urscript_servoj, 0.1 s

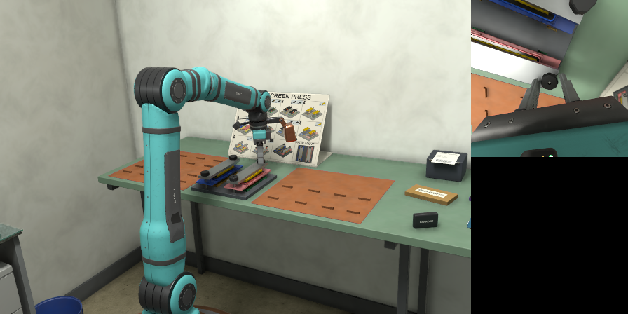R joints 18 3 108 0 70 59, 637 -188 75, -1 0 -100, 97 22 -1, 40. Base. Camera -1101 -532 683, 92 23 -32, 22 -97 -7
servoj([0.3149, 0.0494, 1.8765, -0.0024, 1.2174, 1.0299])
rq_move(163)
set_base([0.000, 0.000, 0.0000])

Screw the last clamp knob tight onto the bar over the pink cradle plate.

servoj([0.3142, 0.0483, 1.8761, -0.0034, 1.2167, 0.8390])
